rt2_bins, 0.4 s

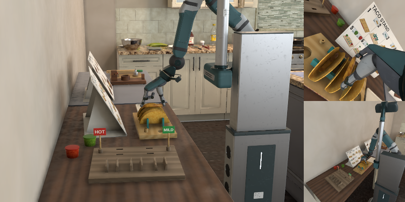R 86 463 115, 8 3 -100, -3 100 3, 66, tips 15 -10 124, 15 99 126, 6 43 68. Base. Camera -1724 712 597, 96 -13 -25, -14 -99 -1

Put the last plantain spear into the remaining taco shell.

0 128 128 126 128 128 128 118 129 128 128 128 128 128 128 128 128 128 128 128
